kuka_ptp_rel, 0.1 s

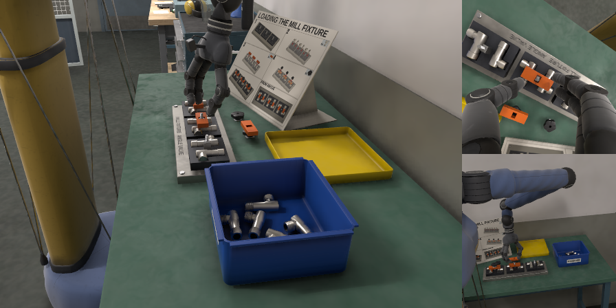R joints 84 53 -119 127 -73 -12 38, 433 -322 105, -23 -9 -97, -57 82 6, 56, tips 0 -39 177, 15 35 178, -15 44 178. Torso joints 938. Base. Camera 485 -1256 456, 2 88 -47, 100 -2 0

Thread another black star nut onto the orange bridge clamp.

PTP_REL {A1 0.39, A2 -1.60, A3 -0.53, A4 0.62, A5 -0.32, A6 -1.96, A7 -8.11}
GRIP(51.1)
SET_thumb({thumb_x 0.0, thumb_y -1.6, thumb_z 0.0})
SET_middle({middle_x 0.0, middle_y 4.1, middle_z 0.0})
